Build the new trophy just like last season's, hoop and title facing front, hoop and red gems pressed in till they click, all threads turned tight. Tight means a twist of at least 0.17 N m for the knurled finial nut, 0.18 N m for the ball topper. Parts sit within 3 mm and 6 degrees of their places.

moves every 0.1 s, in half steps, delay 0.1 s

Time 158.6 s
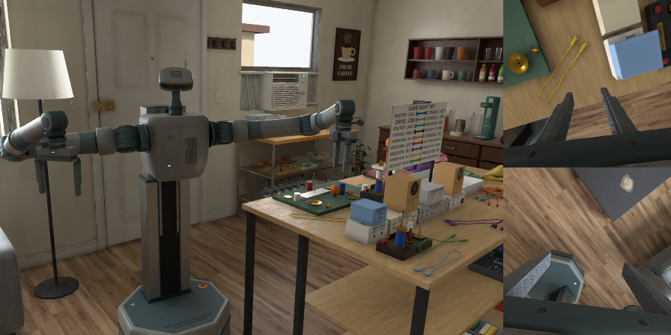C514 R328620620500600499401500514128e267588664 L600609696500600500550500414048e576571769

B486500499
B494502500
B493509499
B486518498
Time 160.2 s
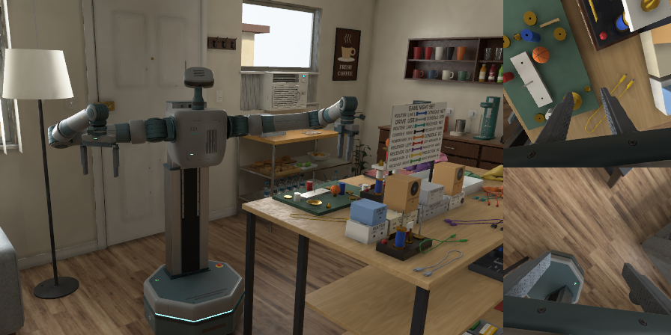C514 R344620686499600499401500517128e282588732 L619610753500600499548500412048e595571827

hold
hold
hold
hold
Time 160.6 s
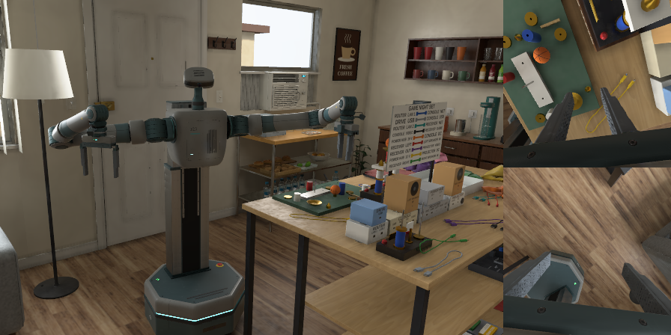C514 R343621685500600500402500517128e283588734 L618610752500600500547500412048e595571829

hold
hold
hold
L500500502
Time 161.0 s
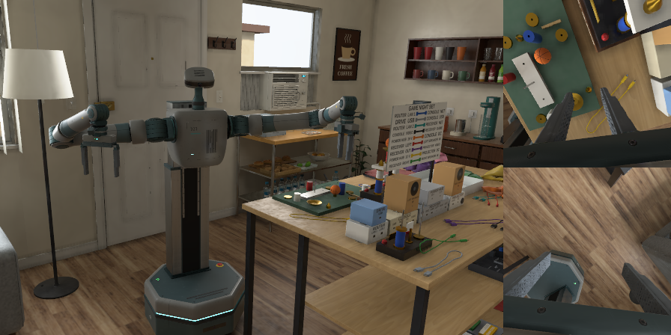C514 R344620686500600499402500517128e283588734 L619609753500600500548500412048e595571829

L506504511500498500500
L515512526500494500500
L531526547500490500500
L549542569500484500500
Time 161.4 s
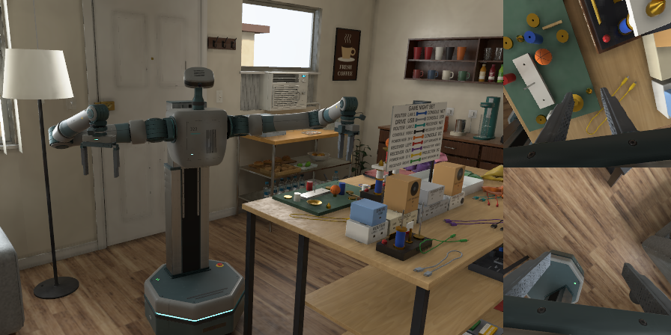C514 R344621686500600500402500517128e283588734 L620611755500600500549500413048e595572830

L567560592500478500500
L582570609500474500500
L589578621500472500500
L590580625500470500500
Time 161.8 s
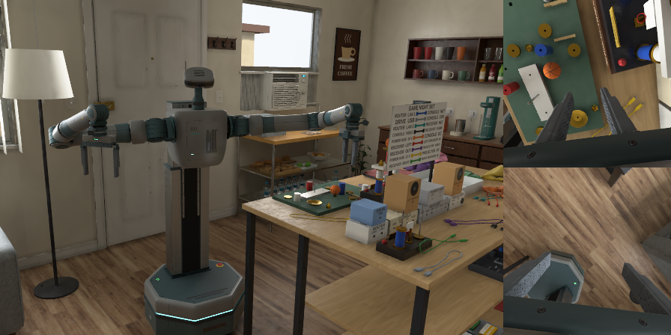C514 R344621686500600500402500517128e283588734 L629619766500600500557500418048e595576840

L592582627500470498500
L592582627500470498500
L592580627500470498500
L592580627500470498500
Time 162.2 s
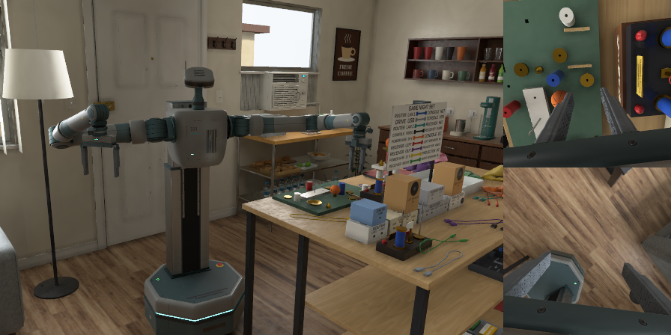C514 R344620686500600500402500517128e283588734 L645634788499600500571501430048e593580852

L592580627500470498500
L590580625500470498500
L584574616500474498500
L571566599500478498500
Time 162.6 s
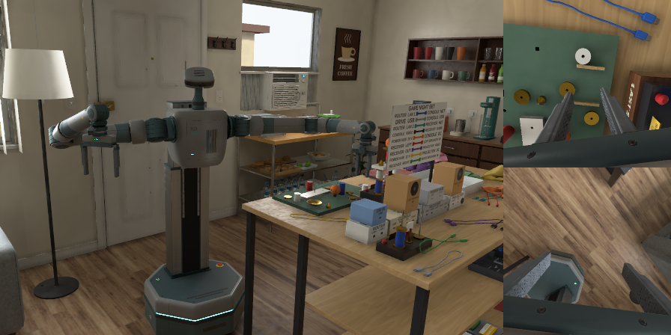C514 R344620686500600500402500517128e283588734 L660647808499600500582501443048e592583858

L547556567500484498500
L525546536
L509530514
hold
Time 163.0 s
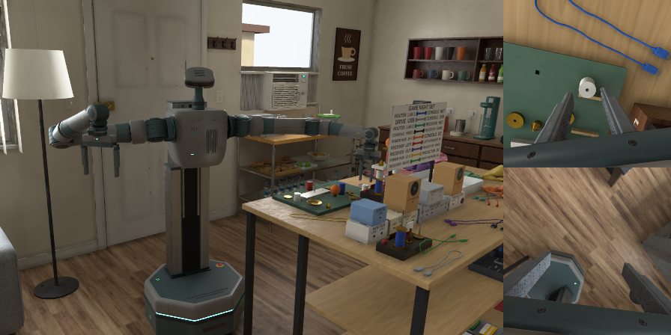C514 R344620686500600500402500517128e283588734 L668656819499600500587501450048e592586856

L498504502500500498500
hold
L498498500
hold
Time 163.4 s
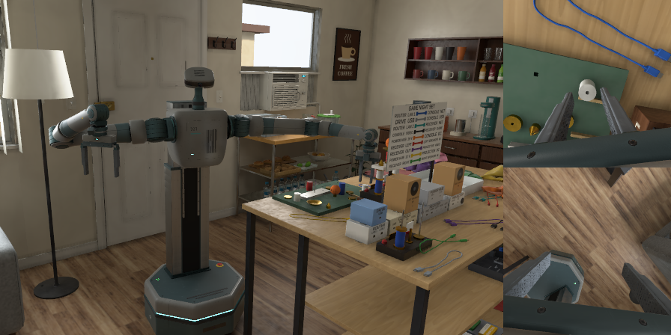C514 R344620686500600500402500517128e283588734 L668658819500600500587500450048e592586857

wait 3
L498496500
hold
hold
L498508502
L497520504
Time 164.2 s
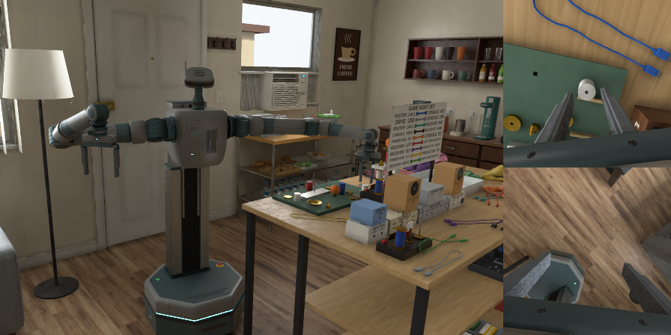C514 R344620686500600500402500517128e283588734 L668658819500600500587500450048e592586856

L499538504
L499548504e501504496
L500544502
L498532502
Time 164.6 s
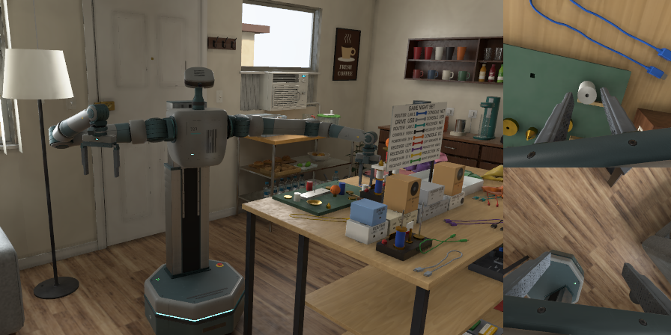C514 R344620686500600500402500517128e283588734 L668663819500600500587500450048e592587856

hold
L498506502
hold
L498498502500500500477
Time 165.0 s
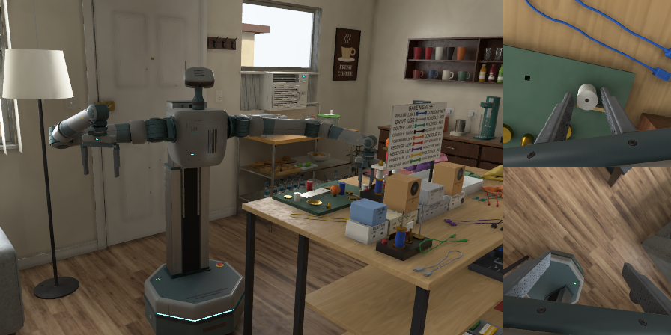C514 R344620686500600500402500517128e283588734 L668667819500600500587500450048e592588856

hold
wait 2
L500498500500500500493
L500498500500500500504
hold
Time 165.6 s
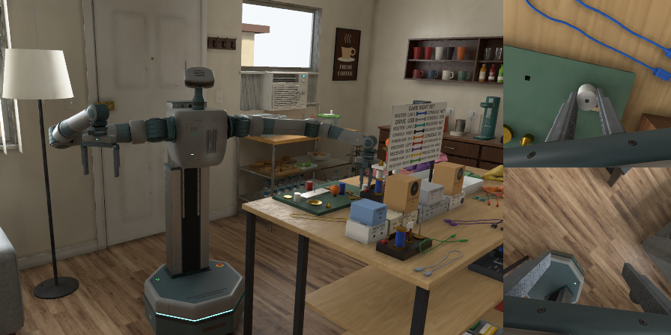C514 R344620686500600500402500517128e283588734 L668667819500600500587500450031e592588855

hold
hold
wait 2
L498486502
L498470502
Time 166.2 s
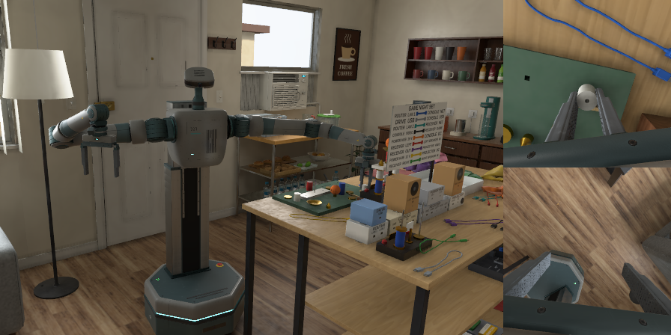C514 R344620686500600500402500517128e283588734 L668667819500600500587501450031e592588855

L498440502
L498410502
L498376502
L498356502
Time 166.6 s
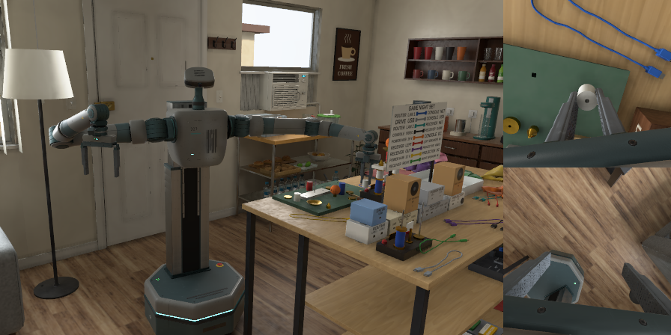C514 R344620686500600500402500517128e283588734 L668658819500600500587500450031e592586856

L498356502
L498370502
L498400502500502500500
L498430502500504500500
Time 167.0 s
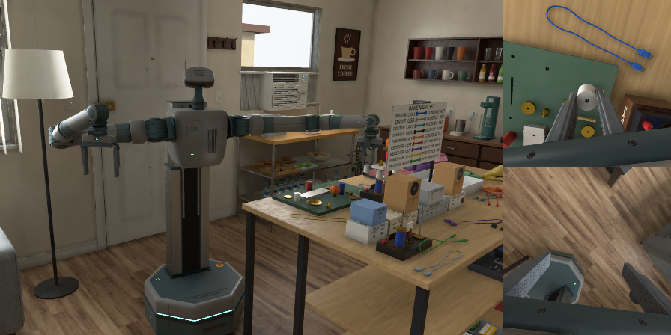C514 R344620686500600500402500517128e283588734 L668638819500600500587500450031e592581856

L498460502
hold
hold
hold
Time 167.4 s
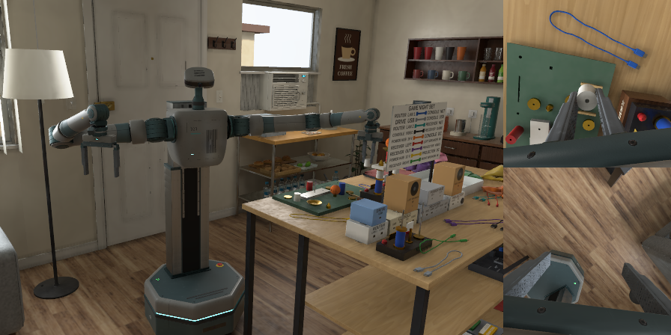C514 R344620686500600500402500517128e283588734 L668629819500600500586500449031e593579854

hold
B502497502
B507490509
B514479519
B521468528
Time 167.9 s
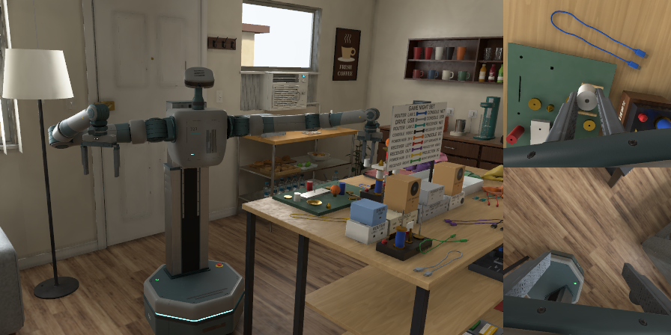C514 R345620684500600499401500516128e283588730 L667630821500600500586500450031e591578854

B528459535
B533453541
B535451544
B535451545
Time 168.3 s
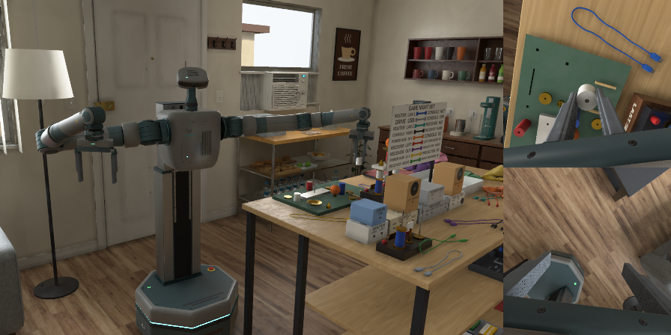C514 R349621657500600499400500506128e283588698 L656629826500600500591500459031e577578852

B533453543
B530457539
B525464532
B518473524
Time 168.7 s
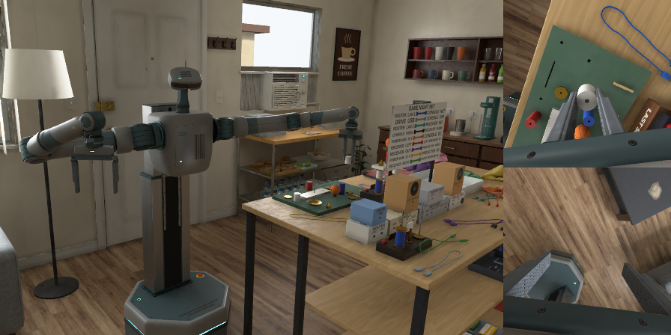C514 R360621624500600500400500493128e290588657 L643629832500600500596500471031e561578849

L501500504500502500500 B510484515
L500502508 B504494506
B505497503
B511495506
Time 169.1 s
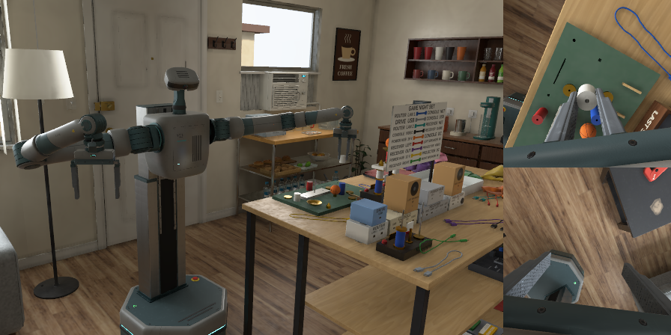C514 R365621613500600500401500488128e293588641 L637629834500600500597500475031e554578847

B518490511
B525486514
B532483517
B538480521
